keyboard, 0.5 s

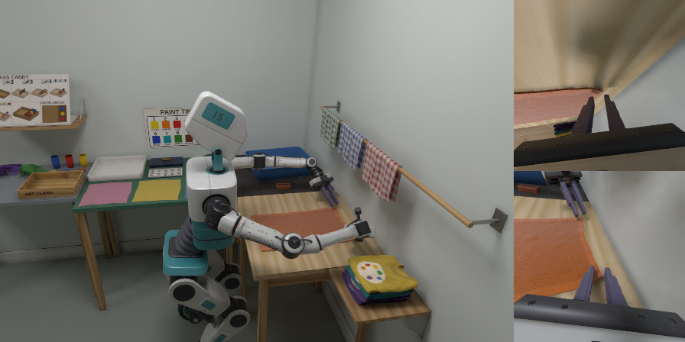R 495 989 1373, 20 63 75, 98 -7 -20, 24. L 445 988 1645, 46 63 -63, 84 -7 54, 24. Base. Camera 1024, 1 44 90, 100 -2 0

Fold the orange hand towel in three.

R> d4 r27 s10 k4 e6 j2 z12 L> a1 r26 w11 i3 q6 j3 z12
